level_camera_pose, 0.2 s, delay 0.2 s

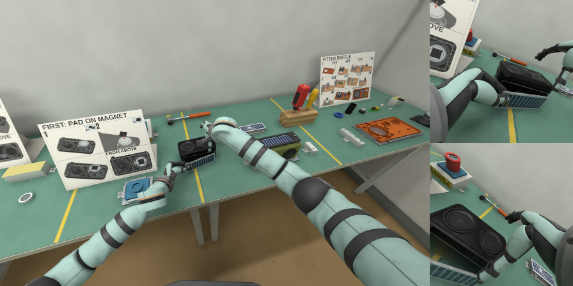R -41 467 500, -19 96 19, -27 -24 93, 81, tips 13 -24 96, 18 103 96, 4 103 97. L -116 521 398, 73 42 54, 61 -3 -79, 0, tips 12 -34 105, 17 -44 106, 3 -46 105. Base. Head 2 37. Camera 566, 0 70 71, 100 0 0
R490617375481596519473476593081t500500500i500500500m500500500 L471630349573542554561497421000t500500500i500500500m500500500 B500500500 E500500

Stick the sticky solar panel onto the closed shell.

R493617376484596523473473593081t501500500m500500501 Lt502482493i500512495m500506497
